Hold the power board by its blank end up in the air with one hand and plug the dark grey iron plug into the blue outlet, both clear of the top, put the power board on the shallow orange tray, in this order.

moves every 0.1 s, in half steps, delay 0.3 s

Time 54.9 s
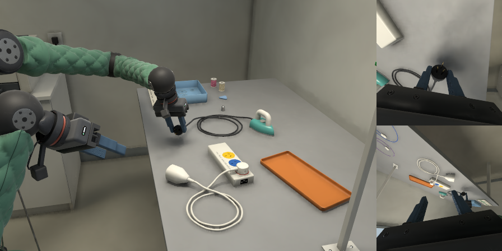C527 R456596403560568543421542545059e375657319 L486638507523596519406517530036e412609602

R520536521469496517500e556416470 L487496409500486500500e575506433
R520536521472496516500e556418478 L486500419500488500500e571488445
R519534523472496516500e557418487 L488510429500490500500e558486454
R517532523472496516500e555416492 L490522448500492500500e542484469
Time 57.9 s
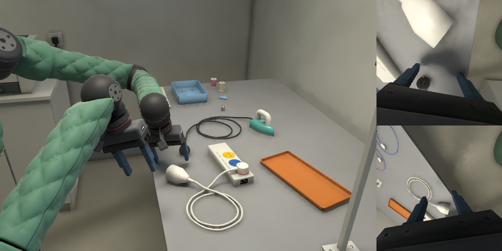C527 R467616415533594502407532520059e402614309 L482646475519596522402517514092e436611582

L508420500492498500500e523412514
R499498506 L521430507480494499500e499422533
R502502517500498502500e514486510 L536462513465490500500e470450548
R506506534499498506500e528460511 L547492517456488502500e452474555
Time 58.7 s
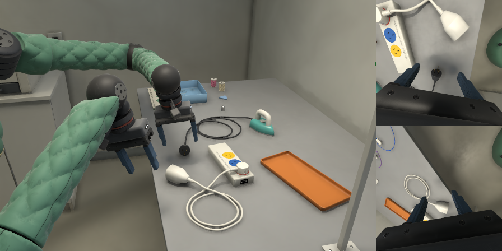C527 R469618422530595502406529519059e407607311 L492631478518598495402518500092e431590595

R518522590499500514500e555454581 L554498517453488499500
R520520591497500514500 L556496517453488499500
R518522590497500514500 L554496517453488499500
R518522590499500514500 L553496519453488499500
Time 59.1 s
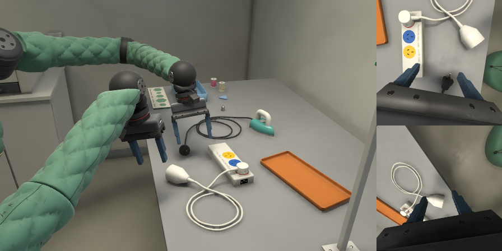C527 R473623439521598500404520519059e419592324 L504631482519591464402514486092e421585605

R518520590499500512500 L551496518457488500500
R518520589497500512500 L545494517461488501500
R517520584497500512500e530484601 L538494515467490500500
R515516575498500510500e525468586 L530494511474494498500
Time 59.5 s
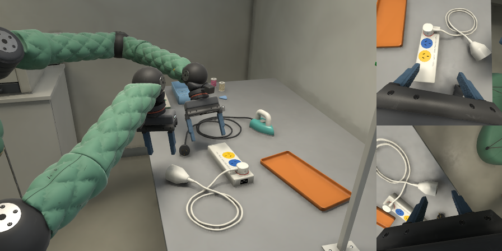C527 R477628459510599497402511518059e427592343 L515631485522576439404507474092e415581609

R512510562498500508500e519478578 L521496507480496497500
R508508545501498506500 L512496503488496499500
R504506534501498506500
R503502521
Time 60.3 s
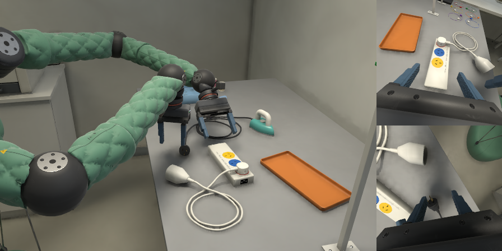C527 R482634480499600495402500517059e433588367 L523631488526560425406500467092e412582611

hold
R499496498
hold
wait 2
R503498505500498500500 L507496512
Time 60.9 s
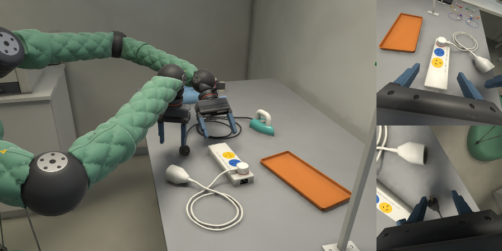C527 R482634480499600495402500517059e433588367 L523631488526561425406500467092e412582611

R509500514500496500500 L520496529
R514502526500492500500 L529496544
R521504534500488500500 L533496551
R529508542500484500500 L533496551
R532514549500484498500 L529496544
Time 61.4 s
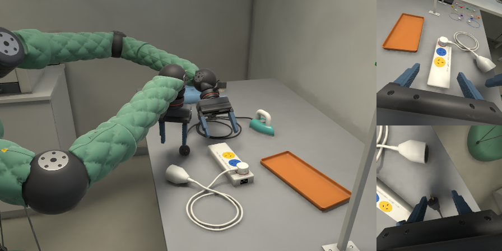C527 R484634482499600495401500515059e433587370 L526631492526561425405500467092e412581611

R526528539500488498500 L523496534
R517542525500490498500 L515496524
R506548508 L507496512
R500542500
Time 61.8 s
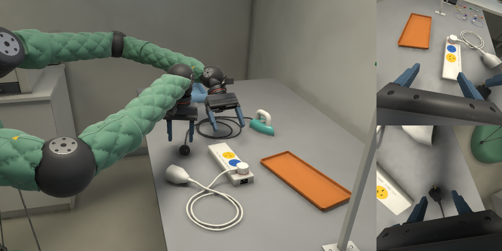C527 R490637491500600495400500505059e434586381 L533631502526560425405500467092e412582611

R499530498 L498494500
R497520497
R497510497
hold
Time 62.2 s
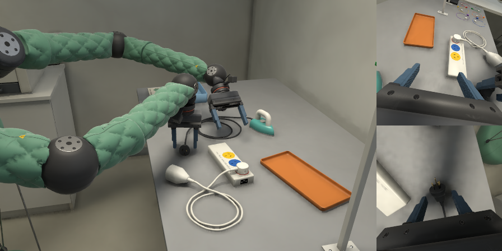C527 R492647493500600495400500502059e433590383 L535631504526561425405500467092e412582611

R498496500
L498496500
hold
hold
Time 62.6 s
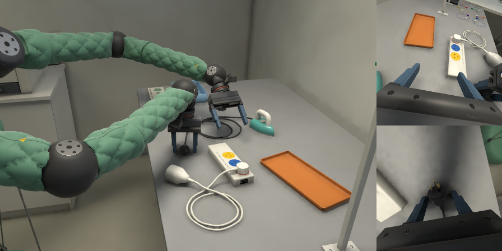C527 R492649493500600495400500502059e433591383 L535630505526561425405500467092e412582611

R498496500500500500460
R498496500500500500460
R498496500500500500460
R498496500500500500468
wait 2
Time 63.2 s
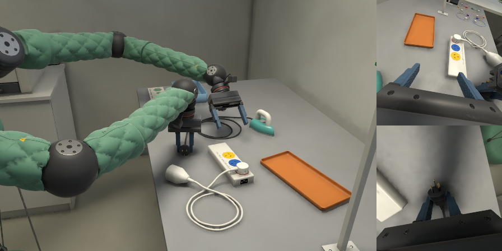C527 R492649493500600495400500502030e433591383 L535630505526561425405500467092e412582611

R496486499
R496468499
R499446496e503488513
R498428489500496500500
R498428473502488499500 L494496492
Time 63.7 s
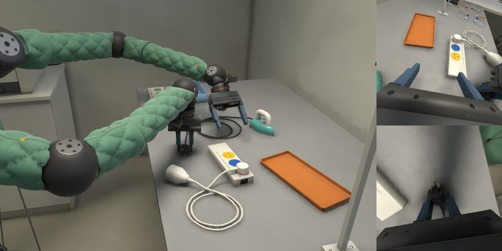C527 R492647493500600495400500502030e433590383 L535630505526561425406500467092e412582611

R500442447507476497500 L487496485
R502458429509468498500 L478496472
R501472426509468498500 L472496463
R499478434507470497500 L469498458
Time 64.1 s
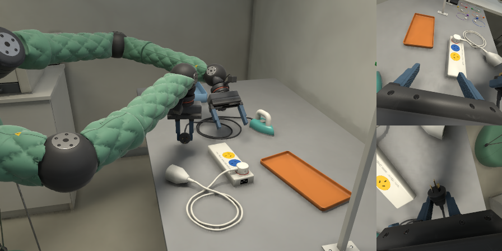C527 R492633487502600497400502492030e434584375 L534631503526560425405500467092e412582611

R499482444507474497500 L465498455
R500484457506480499500 L467496455
R500488467504486499500 L470496462
R498492481502490500500 L476496470
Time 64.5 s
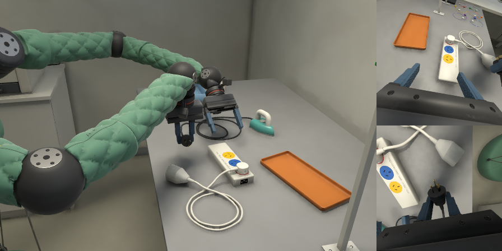C527 R493629473504600503404505471030e432583359 L528631495526561425406500467092e412582611

R498494489 L481496477
L487498485
hold
hold
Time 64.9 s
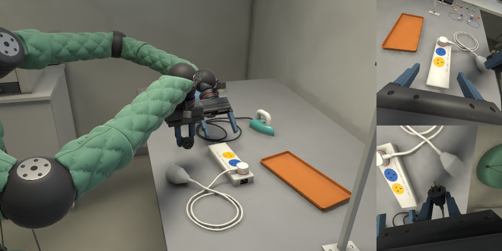C527 R493628469503600506407505464030e431583354 L523631488526561425406500467092e412582611

L498494500
R496496499500500498500
hold
hold
hold
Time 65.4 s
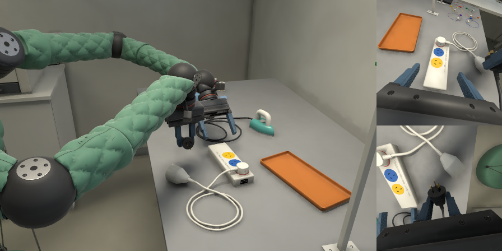C527 R493628469503600505407505464030e431583354 L523631488526561425406500467092e412582611

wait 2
L497510493
L501526486
L505542481
L505548481
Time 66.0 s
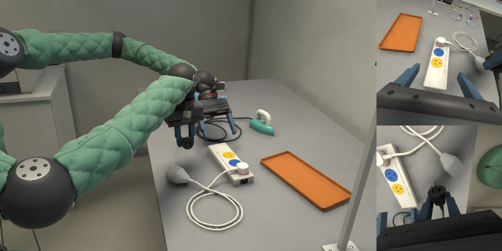C527 R493628469504600505407506464030e431583354 L523631488526561425406500467092e413583610

L503548480
R498496500 L502540482
L501530486
L500520490
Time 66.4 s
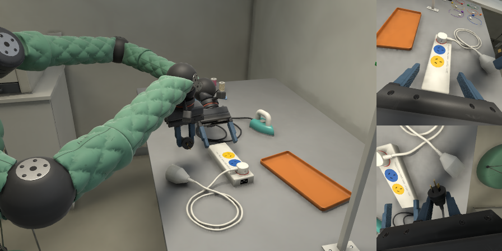C527 R493628469504600506407506464030e431583354 L524640484526560425405500467092e415590607

L499508494
hold
hold
L498496500
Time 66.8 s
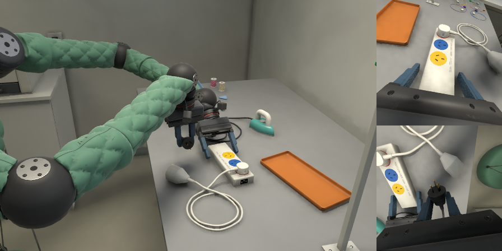C527 R493628469504600505407506464030e431583354 L524647481526561425405500467092e416593606

L498496500500500500460
L498496500500500500460
L498496500500500500460
L499496498500500500460
L499496498502500500490
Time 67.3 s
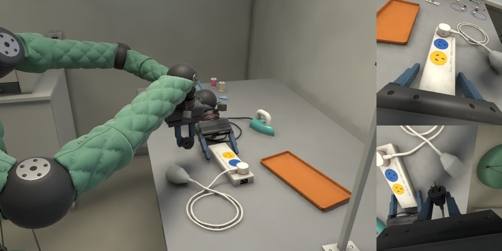C527 R493628469504600505407506464030e431583354 L524647481526560425405500467084e416593606

L498496500502500500490
L496494499500500500490
R500496498502494500500 L496478499
R503494495504488499500 L498454500502500499500
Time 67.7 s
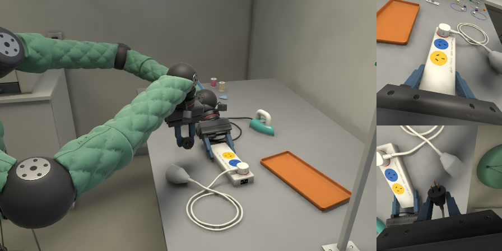C527 R493628469504600505407506464030e431583354 L525647481526561425405500467068e417594605

R508492494509482498500 L500432498502502492500
R510490492511476498500 L501424496503506486500
R512490491513472499500 L505438495508510475500
R513488489513470497500 L512460495514514466500
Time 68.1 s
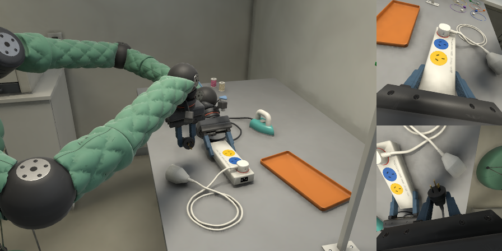C527 R494627468504600508409507459030e431583353 L525642481526562426405501468068e416591606

R515488489513470497500 L512472493515516462500
R514490491513468497500 L512472493515516460500e510504492
R512490491513468497500 L510472494518516459500e510502492
R512488491513470497500 L510472494517516461500e510504492
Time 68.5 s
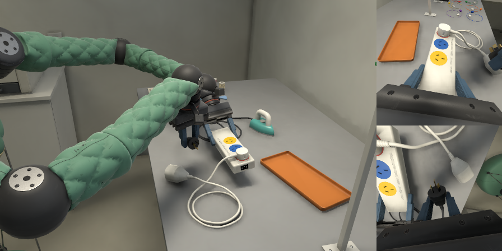C527 R497626466503598517419512442030e430585349 L527632480532562428405521476068e417588606

R513488489513470497500 L510472492517516461500
R512490491513470497500 L510472492515516460500
R512488491513468497500 L512470493515518460500
R512488491513468497500 L512470493517516461500
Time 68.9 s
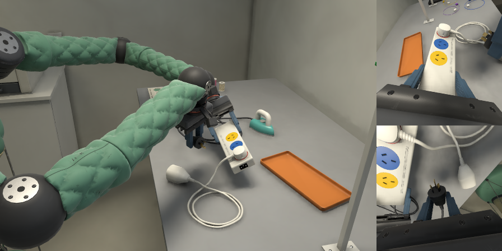C527 R501624465500596527435520427030e429587347 L529627479541561432414550492068e418587606

R513488489513468497500e500522516 L510470492518516459500
R513488489513468497500 L510472492518516459500
R511488490513468497500 L510472492517516461500
R511488490513468497500 L511470490517516461500
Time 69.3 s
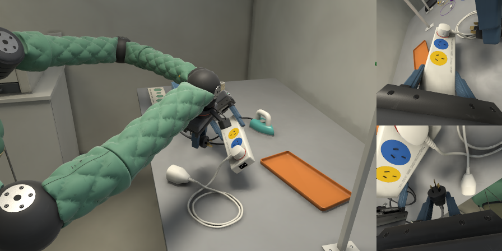C527 R504623463495594535453528416030e428590346 L532622478550556434432572510068e418587606

R511490488513470499500 L510470492517516461500
R513490489513470499500 L510470492517516461500
R513488489513468497500 L508472494517516463500
R513488489513468497500 L508472494515514464500
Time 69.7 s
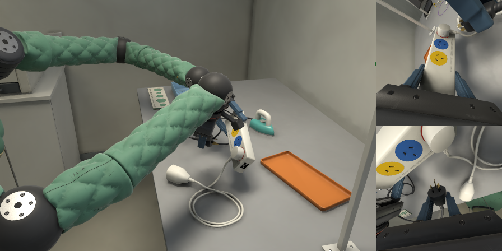C527 R507621461488590541474537411030e428592347 L535617476557550435457586527068e419587606

R517488488511472496500 L506474493514512468500
R523490491509476498500 L504480493510510474500
R532492495507484497500 L501484494507508481500
R537494500502492499500 L501488496505506487500
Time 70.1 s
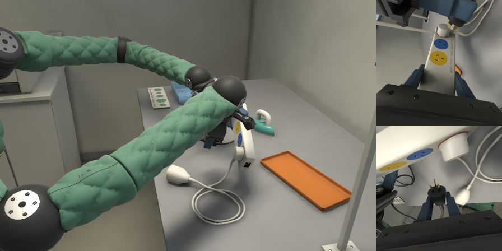C527 R511619458479586546495546411030e429593350 L538612475562542434484590542068e419587606

R535494500
R524494502 L498492500501500496500
R511496498 L496494499
hold
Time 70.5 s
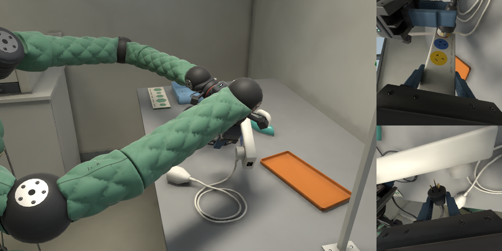C527 R518619458475585547505549413030e431589358 L539609474564538433498588547068e419587605

hold
hold
R498496500
L496496499500500498500
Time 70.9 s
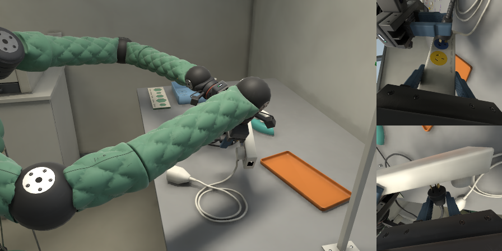C527 R521618458475585547505549413030e431588359 L539609474564537433498588547068e419587605

hold
hold
R499498498 L496494499500500500500
R502498499501498502500
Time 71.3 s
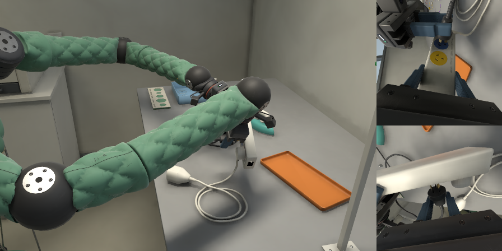C527 R521619458475585547504549413030e431588359 L539609474564537433499588548068e419587605

R502498499
R502496499500498500500
R503496497 L499496498
R504494499
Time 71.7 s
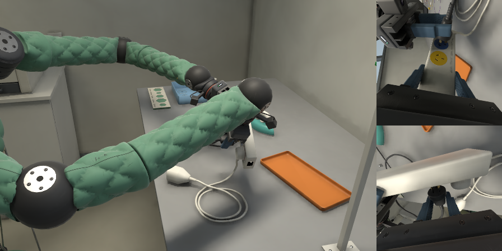C527 R522619458474584547505550413030e432588361 L539609474564538433498588548068e419587606

R504496499
R504496499
R506496499 L494494499
R506496499 L492496498500502500500
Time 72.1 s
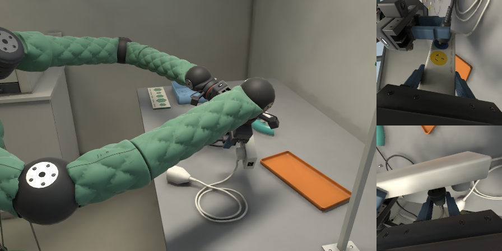C527 R523619458474585546505549413030e432587362 L539609474564538433498588548068e419587605

R504496499 L492496498500504502500
R506496499
R506496499 L490496498500504502500
R507496497 L489496495500506502500
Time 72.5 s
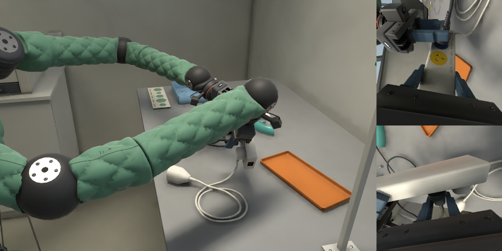C527 R525619458473585546505549413030e432586364 L539609474564538433498588548068e419587605

hold
hold
R499496498 L490496498498502500500
R495496497 L494494499
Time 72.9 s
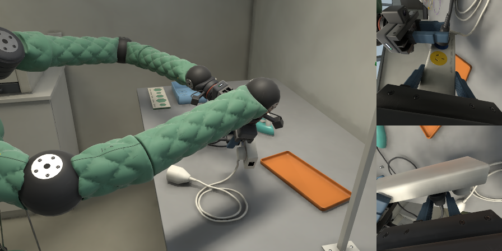C527 R526619458473584546505549413030e433586365 L539609474563538433498588548068e419586605

R494496499 L494494499498500500500
hold
hold
hold
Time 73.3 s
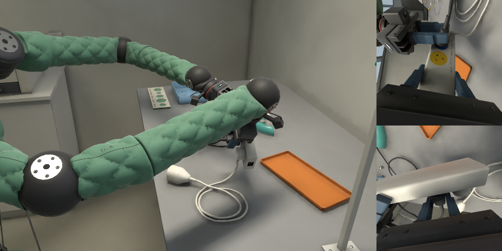C527 R526619458474585546505549413030e433586365 L539609474563538432498588548068e419586606

L497496497500500500532
hold
hold
hold
hold
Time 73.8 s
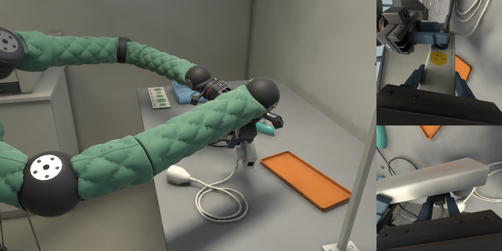C527 R526619458474585547505549413030e433586365 L539609474563538433498588548076e419586605

hold
L496498499499500504500
L497498497494502515500
L499498498492502527500
L499500496489502537500
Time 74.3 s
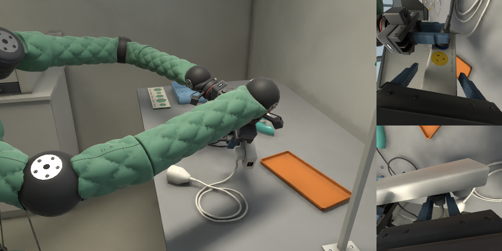C527 R525619458474585546505549413030e433586365 L538609474563538433498588548100e419586605

L495500495486502544500
L496500493482502549500
L496498493482504551500
L496498493481504553500
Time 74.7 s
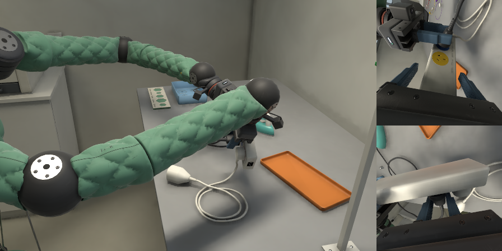C527 R525619458474585546505549413030e433586365 L539610474554546429479588542100e422586604

L495496495481502553500
L493496494484500552500
L495496495486496552500
L496496493486492552500
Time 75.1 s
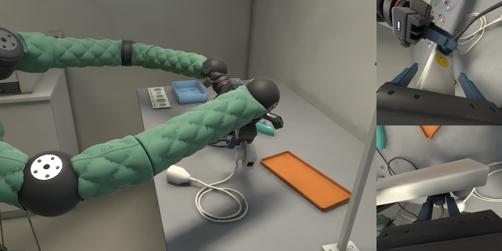C527 R526619458474585546505549413030e433586365 L538611473533552421447579531100e426590599

L497496495486488552500
L497496495488484551500e522510478
L497496495488482551500
L495494495491480549500
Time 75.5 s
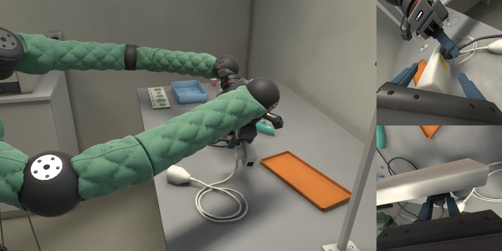C527 R526619458474585546505549413030e433586365 L538611472516553416420556520100e430593596

L497494495492482543500
L497494495493484537500
L497496495495486532500
L497496497496490524500
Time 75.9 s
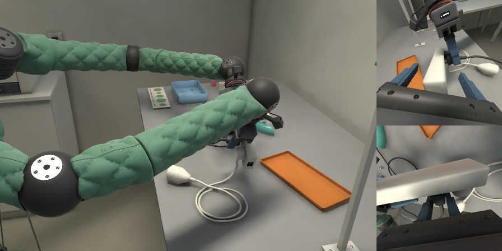C527 R525619458474585546505549413030e433586365 L538610471508550414403524505100e432592594

L496496499498494516500
L498496500498496508500
hold
hold
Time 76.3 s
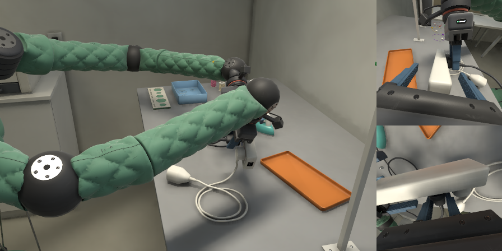C527 R525619458474585546505549413030e433586365 L537610470505548413400503496100e433592593

hold
L496496499500500498460
L496496499500500498460
L498494500500500500460
L498494500500500500460
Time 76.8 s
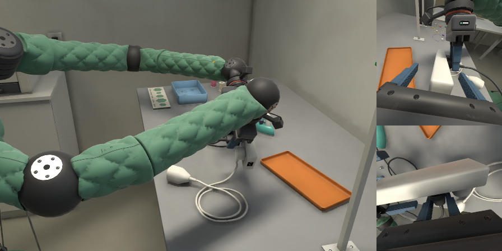C527 R525619458474585546505549413030e433586365 L538610470505548412400501495100e433592594

L499496498500500500460
L497496497500500500463
hold
L496496499
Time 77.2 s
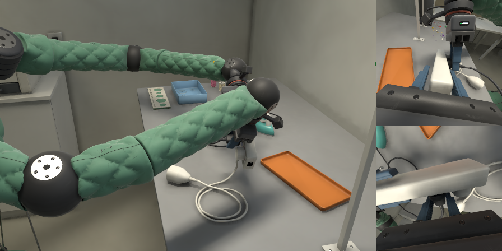C527 R525619458474585546505549413030e433586365 L538610470505548412400501495030e433592594

R498494500 L496496499502502500500
R502494499 L492498498501506502500
R507494497 L488498497499508504500
R511494498 L484498496499510504500
R513492499 L481496495501512506500
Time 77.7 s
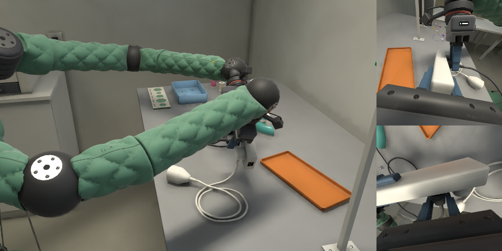C527 R525619458474585546505549413030e433586365 L538610470505548413400501495030e433592593

R513492499 L477496495500516508500
R515494497 L475498492500518508500
R517494498 L477500493500520508500
R515494497 L477500493
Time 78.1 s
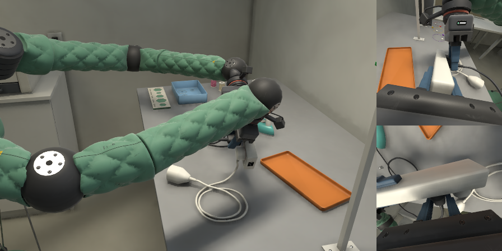C527 R527619458472584546505549413030e433585367 L537610471505548413400500495030e433592594

R515494497 L475500492498520510500
hold
R514492495 L474498490
R512492495 L476498490500518508500
